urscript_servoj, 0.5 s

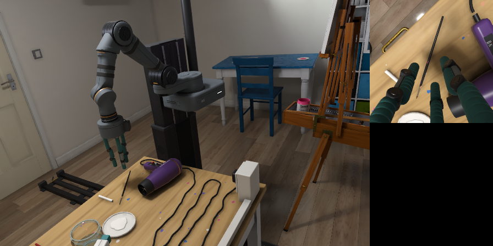R joints 92 -4 35 123 -6 26 -108, 69 -469 106, 0 0 -100, -23 97 0, 42. Torso joints 790. Base. Camera 984 -939 673, -67 63 -40, 72 68 -13
servoj([1.6010, -0.0707, 0.6027, 2.1492, -0.1046, 0.4554, -1.8902])
rq_move(172)
set_torso([0.790])
set_base([0.000, 0.000, 0.0000])

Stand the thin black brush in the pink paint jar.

servoj([1.5913, -0.0650, 0.6313, 2.1647, -0.1042, 0.3915, -1.8555])
set_base([0.000, 0.000, 0.0003])
